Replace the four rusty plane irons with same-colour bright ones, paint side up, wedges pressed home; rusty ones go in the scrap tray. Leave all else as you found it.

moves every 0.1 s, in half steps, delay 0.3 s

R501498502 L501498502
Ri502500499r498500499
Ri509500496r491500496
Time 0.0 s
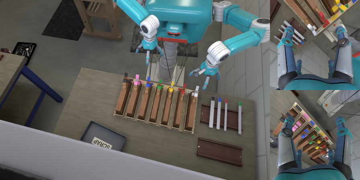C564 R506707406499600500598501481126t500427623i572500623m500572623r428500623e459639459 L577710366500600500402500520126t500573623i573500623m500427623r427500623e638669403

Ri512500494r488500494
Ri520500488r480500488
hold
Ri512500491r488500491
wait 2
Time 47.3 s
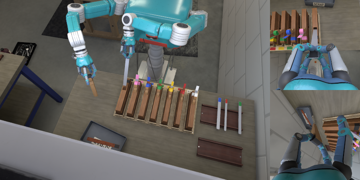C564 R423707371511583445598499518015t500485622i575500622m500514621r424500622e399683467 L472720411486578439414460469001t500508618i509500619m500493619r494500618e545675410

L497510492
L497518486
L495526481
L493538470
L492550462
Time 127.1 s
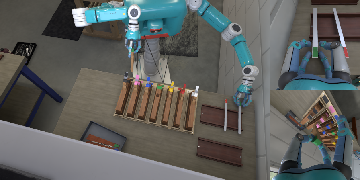C564 R482707411489583445598499480009t500489621i576500622m500512621r425500622e415669444 L649776349479558421421443479032t500523623i522500623m500477623r477500623e645734462

L499500503489500504500t500494496i489500494m500511495r512500494
L501500502490500502500t500480487i472500480m500528481r529500480
L500492500492500501500t500478484i468500474m500531475r532500474
L499488503494500502500t500479486i468500474m500530476r530500475
L498476501t500474480i462500464m500534468r534500467
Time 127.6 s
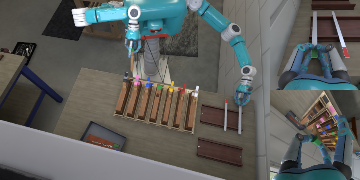C564 R482707411489583445598499480009t500489621i576500622m500512621r425500622e415669444 L649777349478550416422439484007t500509621i510500622m500489622r491500622e646738464

L500468500m500533469r533500468
L499460496t500475480i463500466m500531471r532500470
L497456492t500476482i465500468m500530473r531500472
L497456491t500477483i466500470m501528475r530500474
L498456490t500478484i467500471m501527477r529500475
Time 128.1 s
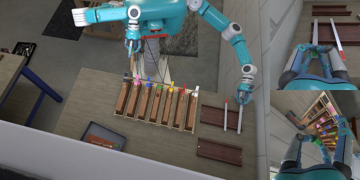C564 R482707411489583445598499480009t500489621i576500622m500512621r425500622e415669444 L649771349477546414423438487001t500508621i510500622m500493620r494500621e647738466

L497460492t500479485i468501473m501526479r527501477
L499460496t500481486i470501474m501524480r526501478
L493444498t500482487i472501476m501523482r525501480
L485422499t500483488i473501477m501522483r524501481
L463412509502500499500t500484489i474501479m501521485r523501483
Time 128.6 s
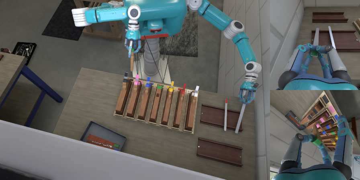C564 R482707411489583445598499480009t500489621i576500622m500512621r425500622e415669444 L648761346477547415423438486000t500506621i508500621m500494620r494500621e648732464

L442416521506500498500i474501479m501520485r522501483
L428426529506500498500i475501480m501519486r522501484
L420432532506500500500t500485490i475501481m501519487r521501485
L412444534506500500500i475501481m501518487r521501485
L406452535506500500500i476501481m501518488r520501485
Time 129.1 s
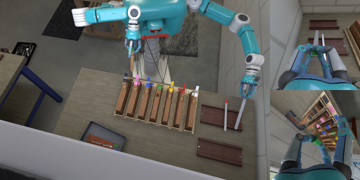C564 R482707411489583445598499480009t500489621i576500622m500512621r425500622e415669444 L639741349478550416422439484000t500507621i508500621m500494620r494500621e651719466

L405462537i476501481m502517488r520501485
L403464538504500500500t500486490i476502482m502517488r520502486
L403466538504500500500i477502482m502517489r519502487
L401464537504500500500t501486491i477502482m502516489r519502487e485474482
L402464536504500500500i477502482m502516489r519502487
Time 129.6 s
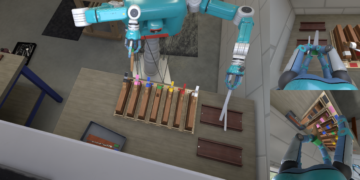C564 R482707411489583445598499480009t500489621i576500622m500512621r425500622e415669444 L612728359479555419421441481000t500507621i508500621m500493620r494500621e653707468

L405466537506500498500i477502482m502516489r519502487
L401466539i477502482m502516489r519502487
L403464538504500500500i477502483m502516490r518502487
L403464538506502500500i478502483m502515490r518502487
L403466538i478502483m502515490r518502488
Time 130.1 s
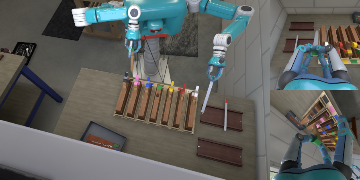C564 R482707411489583445598499480009t500489621i576500622m500512621r425500622e415669444 L589721368480558421421443478000t500507621i508500621m500493620r494500621e649702463

L401466539504500499500t501487491i478502483m502515490r518503488
L402464536504500499500t501487491i478502483m502515490r518503488
L402464536504500499500t501487491i478503483m502515490r517503488e434464460
L405466537504500500500t501487491i478503483m502514490r517503488e432462465
L404464540506500500500t501487491i478503483m502514491r517503488
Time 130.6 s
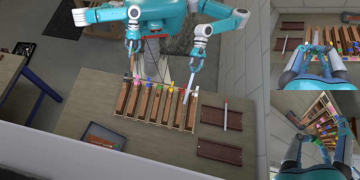C564 R482707411489583445598499480009t500489621i576500622m500512621r425500622e415669444 L562712378480562424420445476000t500507621i507500621m500493620r493500621e637697452

L403464538t501487491i478503483m502515491r517503488
L411468535504500499500t501486491i477503483m502515491r518503488
L422472531504500499500t501486490i477503482m502515490r518503487
Rm500460458 L443478523i477503482m502515490r518503487
L463484516t501486491i477503483m502515491r518503488
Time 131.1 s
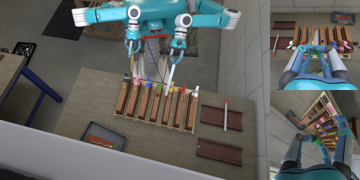C564 R482707411489583445598499480009t500489621i576500622m500512621r425500622e416669444 L536704388481565427420447474001t500507621i507500621m500493620r493500621e618687443

L484492508t501486491i477503482m502515490r518503488
L497494503500500500500t501486491i477503482m502515490r518503488
Li477503482m502515490r518503487
Lt501486491i477503482m502515491r518503488
L499498503t501486491i478503483m502514491r517503488
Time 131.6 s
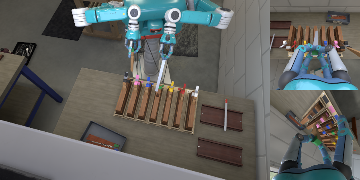C564 R482707411489583445598499480009t500490621i576500622m500512621r425500622e415669444 L525700392481567428419448473001t500507621i507500621m500493620r493500621e605682440

L500506506502500499500i478503483m502514492r517503489
L501518508503500497500t501487491i478503483m502514492r517503489
L505536513507500495500t501487491i478503483m502513492r517503489
L506552517508498493500t501487491i478503483m502513492r516504489
L507558519510496492500i479503483m502513492r516504489
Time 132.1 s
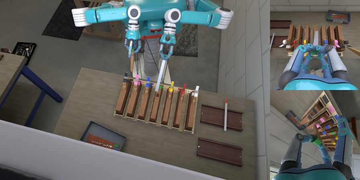C564 R482707411489583445598499480009t500490621i576500622m500512621r425500622e415669444 L525701392482568429419449472001t500507621i507500621m500493621r493500621e605682440

L505556519510498492500i479503484m502513493r516504490
L504542516508498493500i479503484m502513493r516504490
L504526511505498496500t501487491i479503483m502513492r516504489
L501512504502500499500i479503484m502513492r516504490
L499508498i479503484m502512492r516504489
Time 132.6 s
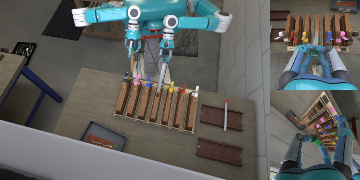C564 R482707411489583445598499480009t500490621i576500622m500512621r425500622e415669444 L527716396488574434416457467001t500507621i507500621m500493621r493500621e605687439

L499504496t501487492i479504485m502512493r516504490
L499502496t501487492i479504485m502512493r516504490
Li479504484m502512493r516504490
Li479504485m502512493r515504490
Li480504485m502511493r515504490
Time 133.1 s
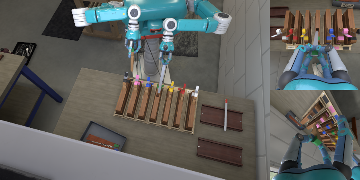C564 R482707411489583445598499480009t500490621i576500622m500512621r425500622e415669444 L527720396489576436416458466001t500507621i507500621m500493621r493500621e605689438

Lt501488492i481504486m502511494r514504491
L499498503i481504486m502510494r514504491
L495496504i481504486m502510494r513504491
L491496505497498499500i481504487m502509495r513504492
L493496505i481504487m502509495r513504492
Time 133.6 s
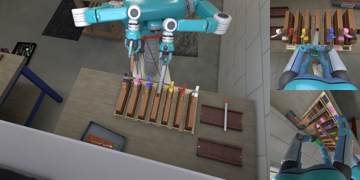C564 R482707411489583445598499480009t500490621i576500622m500512621r425500622e415669444 L527720396489576436416458466001t500507621i507500621m500493621r493500621e605689438

L497498503i481504486m502510494r513504492
L498498501498500501500i481504486m502510494r514504492
Li481504486m502510494r513504492
Li481504486m502510495r513504492
L501498502i481504486m502510495r514504492
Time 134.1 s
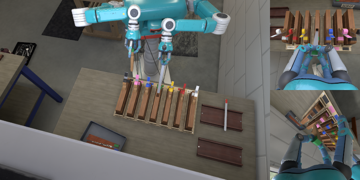C564 R482707411489583445598499480009t500490621i576500622m500512621r425500622e415669444 L526720396490575435416458465001t500507621i507500621m500493621r493500621e603689437

Li481504486m502509495r514504492
Li481504486m502509494r513504492
Li481504487m502509495r513504492
L500498500i482504487m502509495r513504492
L500500500499500503500i481504486m502509495r513504492
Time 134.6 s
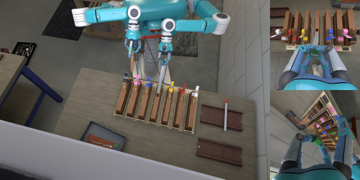C564 R482707411489583445598499480009t500490621i576500622m500512621r425500622e415669444 L526720396489575434416458466001t500507621i507500621m500493621r493500621e603689437

L499506496i481504486m502509495r513504492
L498510490i481504486m502509495r513504492
L496518484i481504486m502509495r513505492
L495526481i481504486m502509495r513505492
L492538473i481504486m502509495r513505492
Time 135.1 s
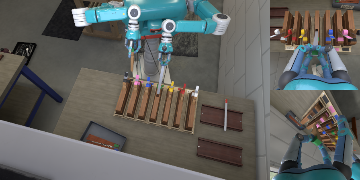C564 R482707411489583445598499480009t500490621i576500622m500512621r425500622e415669444 L526722395489574434417457466001t500507621i507500621m500492621r493500621e604690437

L489550464i481504486m502509495r513505492
L489556459i481504486m502509495r513505492
L489554459i481504486m502509495r513505492
L491544465i481504487m502509495r513505492
L492534473i481504487m502509495r513505492
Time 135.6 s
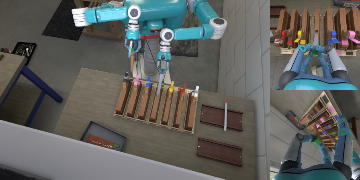C564 R482707411489583445598499480009t500490621i576500622m500512621r425500622e415669444 L523734386489575434417457465001t500507621i507500621m500492621r493500621e601698435

L496524482i481504487m502509495r513505492
L496516489i481504486m502509495r513505492
Li482504487m502509495r513505492
Li482504487m502509495r513505492
Li482504487m502509495r513505492
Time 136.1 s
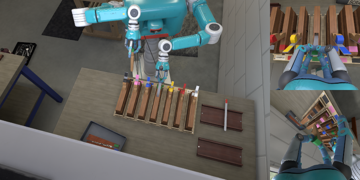C564 R482707411489583445598499480009t500490621i576500622m500512621r425500622e415669444 L521743379488574434417457466001t500507621i507500621m500492621r493500621e598704433

L501500502i482504487m502509496r513505492
Lt500491494i486502491m501506497r510503494
Rt500528477m500461459 Lt500497498i495501497m500502499r504501498
L501502502t500501500i501500500m500499500r499500500
L501500502t500502500i502500500m500498500r498500500
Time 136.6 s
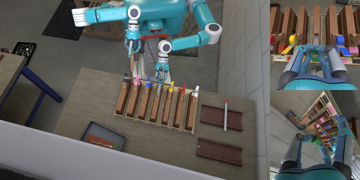C564 R482707411489583445598499480009t500490621i576500622m500512621r425500622e415669444 L521743379488574434417457466001t500507621i507500621m500492621r493500621e598704433

R503498501 L501496504t500503500i503500500m500497500r497500500
R509498497 L502488512t500504500i503500500m500496500r496500500
R521500488 L504474522t500513501i513500501m500487501r487500501
R540504477 L509458531t500514500i515500500m500489501
R557506464498502501500 L516448531501502502500t500510501i512500501m500491501r490500501
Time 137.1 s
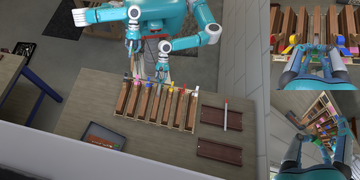C564 R482707410489583445598499480009t500490621i576500622m500512621r425500622e416669443 L521743379488574434417457466007t500511622i511500622m500490621r490500622e598704433

R571508455 L542452499505504509500t500503501i505500501m500495501
R579508449498502501500 L568460464511508517500
R585510447 L586464443512508521500
R583510448498502501500 L588462438511510524500
R579518449498504501500e590512484 L588460438511510524500r499500500
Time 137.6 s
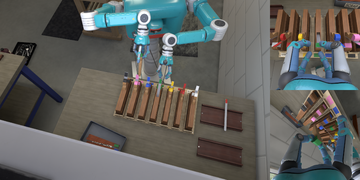C564 R496709401489583445598499479009t500490621i576500622m500512621r425500622e428670437 L528733382484576437418454466032t500524623i524500623m500478623r478500623e604699435

R576528453e587518487 L589460440511510524500
R563540462498502501500e571526489 L584464444510508522500
R547548470498502501500 L574468447509508518500
R527540481 L552474462507506512500
R516526492 L533482479505504509500
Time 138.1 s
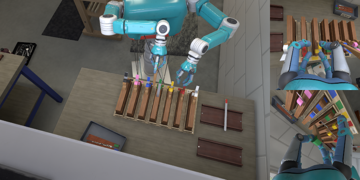C564 R518716387486582445597500476009t500490621i576500622m500512621r425500622e452674431 L551723365462576447426441467032t500523623i524500623m500477623r477500623e621702441

R505514496 L514490493
R499508496
R499504496
R499502498
hold
